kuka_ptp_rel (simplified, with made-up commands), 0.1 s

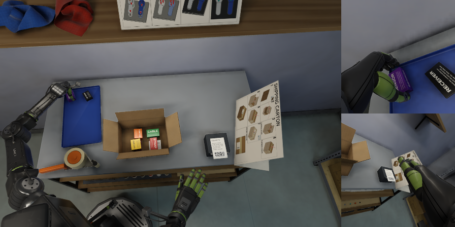R joints 76 70 -53 137 61 -76 53, 438 -220 298, 29 5 -95, 93 20 30, 30, tips 55 104 74, 27 144 97, 4 154 102, -18 145 97, -40 122 85. L joints 41 71 -45 60 47 -59 62, 458 701 38, 0 -1 -100, -41 -91 1, 76, tips 15 -3 125, 21 -93 126, 4 -94 125, -12 -96 122, -28 -97 106. Torso joints 460. Base. Camera 314 -238 1237, 34 28 -90, 66 -75 1

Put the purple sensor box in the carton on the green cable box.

R: GRIP(29.8)
L: PTP_REL {A1 -0.01, A2 -0.19, A3 -0.03, A4 -0.22, A5 -0.10, A6 0.13, A7 0.01}
L: GRIP(81.3)
